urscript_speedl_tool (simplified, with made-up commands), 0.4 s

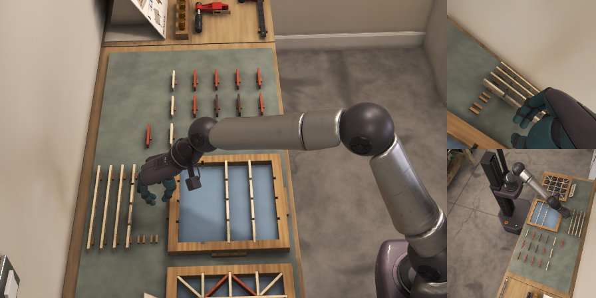R -174 1181 841, -3 100 0, -100 -3 -4, 13, tips 15 33 124, 23 61 126, 6 61 126, -10 40 66, -22 39 60. Base. Camera 1254, -1 77 64, 100 2 0

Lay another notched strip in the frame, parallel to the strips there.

speedl(in_tool([-0.001, 0.134, 0.015, -0.01, 0.01, 0.02]), a=5)
rq_move(221)
set_thumb([0.000, 0.000, 0.000])
set_index([0.000, 0.000, 0.000])
set_middle([0.000, 0.000, 0.000])
set_ring([0.000, 0.000, 0.000])
set_little([0.000, 0.000, 0.000])
set_base([0.000, 0.000, 0.000])
